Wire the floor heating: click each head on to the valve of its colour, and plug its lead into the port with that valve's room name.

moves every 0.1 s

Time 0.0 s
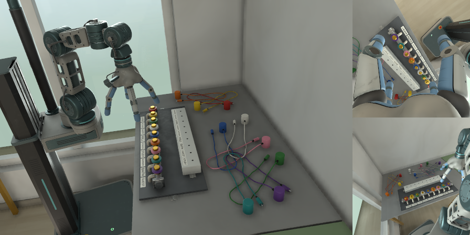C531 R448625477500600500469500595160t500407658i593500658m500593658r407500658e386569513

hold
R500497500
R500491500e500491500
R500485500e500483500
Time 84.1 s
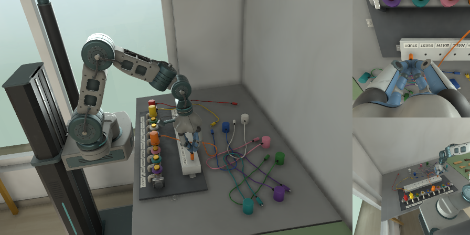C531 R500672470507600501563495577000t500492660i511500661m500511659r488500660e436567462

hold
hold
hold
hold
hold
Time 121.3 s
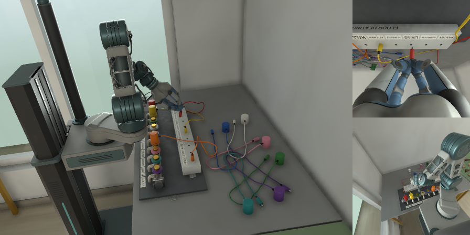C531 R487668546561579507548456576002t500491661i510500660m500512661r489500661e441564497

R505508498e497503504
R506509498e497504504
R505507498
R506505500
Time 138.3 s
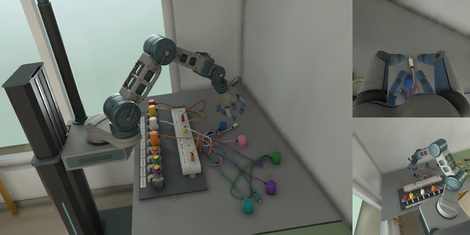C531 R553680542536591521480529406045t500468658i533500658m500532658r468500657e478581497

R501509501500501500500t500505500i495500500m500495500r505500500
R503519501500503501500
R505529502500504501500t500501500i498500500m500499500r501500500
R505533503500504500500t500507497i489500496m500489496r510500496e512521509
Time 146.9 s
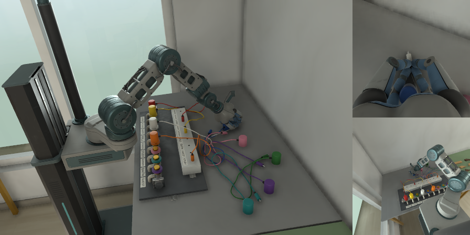C531 R557696545557575535492547412005t500489658i513500658m500513658r486500657e481591499

Rt500506500i494500500m500495500r504500501
Rt500506499i494500499m500498499r505500500
R501500500t500507499i492500499m500499499r506500499
R501499500t500508498i491500498r502500499e496502497
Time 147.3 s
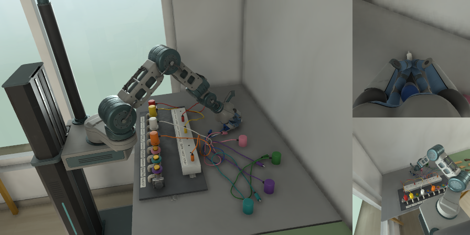C531 R557696545557575535492547412003t500491660i511500660m500513659r487500659e481591499

R501495500t500508498i491500498e496500497
R499489499t500507496i491500496m500494497r507500497
R497482499t500511494i486500492m500488494r513500494
R494477499i485500492m500487494r514500494
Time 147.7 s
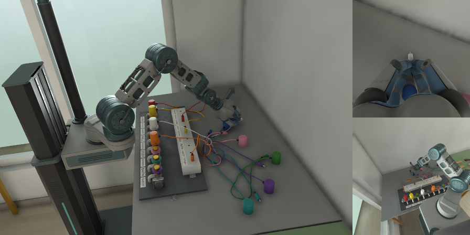C531 R556691545557575535492547412002t500491660i511500660m500512658r488500659e479589497

R492472498
R490472497m500489495
R492478498r512500494
R495485499
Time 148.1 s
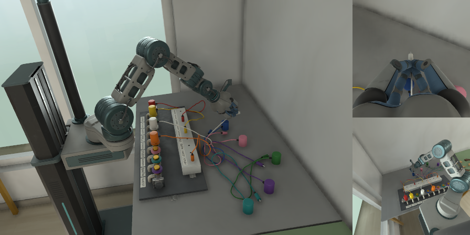C531 R552680544557575535492547412001t500491660i511500660m500512659r488500659e472582494

R498493500
hold
hold
R500500500
hold
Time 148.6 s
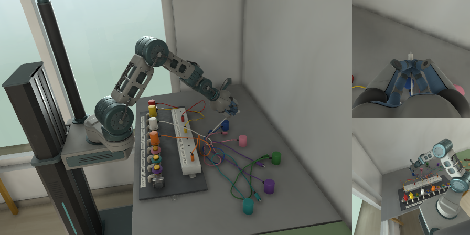C531 R552679544557575535492547412001t500491660i511500660m500512659r488500659e471580493

hold
hold
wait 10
R500492500
R500481500
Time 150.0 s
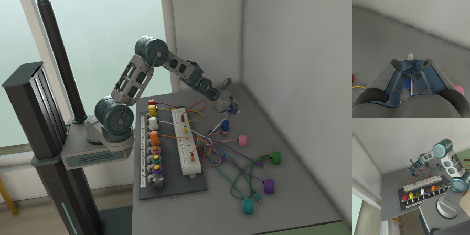C531 R552678544557575535492547412001t500491660i511500660m500512659r488500659e471580493

R497466498499498499500
R494454496497496499500
R487448492492491497500
R480449489486486495500
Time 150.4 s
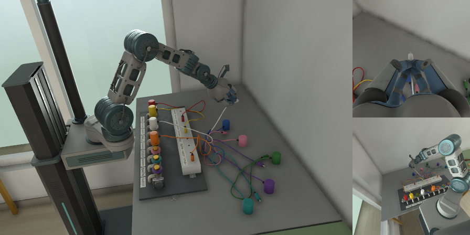C531 R549660542556575535499542409001t500491660i511500660m500512659r488500659e462572487

R473460486480479494500
R470474483475473493500
R469488482473469492500
R470496482471466492500
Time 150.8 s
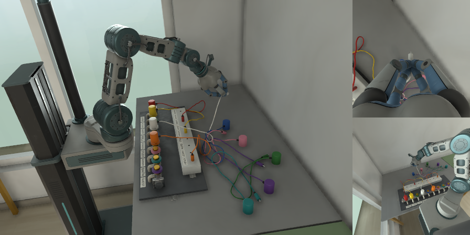C531 R537648535554579529537510407001t500491660i511500660m500512659r488500659e449565479

R469499483471465493500
R469500483471465494500
R469500482472464495500
R470501482472463496500
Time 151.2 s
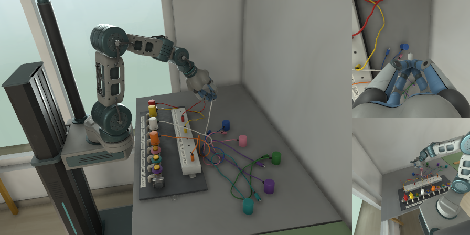C531 R524648527550584522576471442001t500491660i511500660m500512659r488500659e440562474

R470501483473463496500
R469501483473463497500
R469500483474462498500
R469500483474462499500
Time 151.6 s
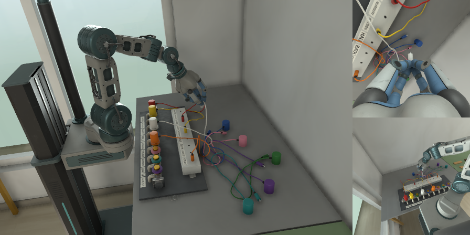C531 R511648519545588515589454504001t500491660i511500660m500512659r488500659e432561468

R469500483475462499500
R470502483476462500500
R470507483479467500500e485500488
R471513484483473499500
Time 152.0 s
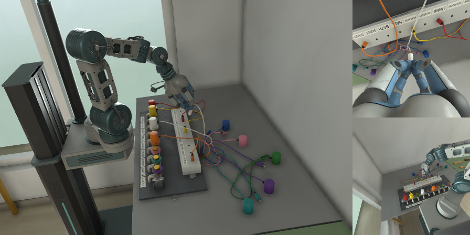C531 R499649512541591508569464562001t500491660i511500660m500512659r488500659e425561461

R475522487489483495500
R484530491495491490500e494500499
R492533496498497487500e497499513
R495530498500500486500e499500525
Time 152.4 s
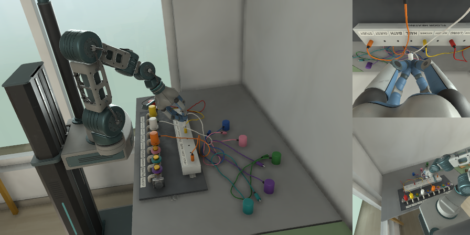C531 R492661507552586506553463577001t500491660i511500660m500512659r488500659e422561461

R498521500501500490500e499502523
R500513501501500494500e499502516
Re499501507
hold
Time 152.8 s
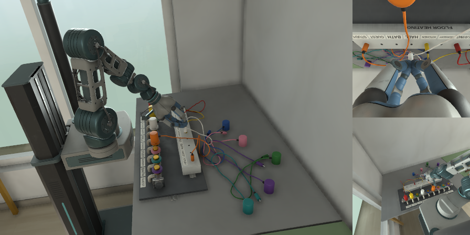C531 R491667507560580506549457576001t500491660i511500660m500512659r488500659e422562468

R500500500501500500500
hold
hold
hold
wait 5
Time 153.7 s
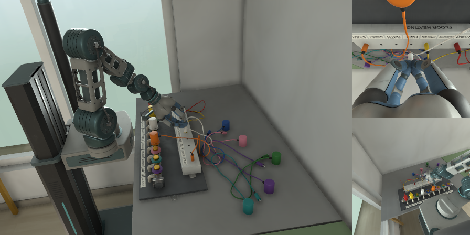C531 R491667507560579507549456576001t500491660i511500660m500512659r488500659e422562468

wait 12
R500503500
R500507501
R501511501
R501513501
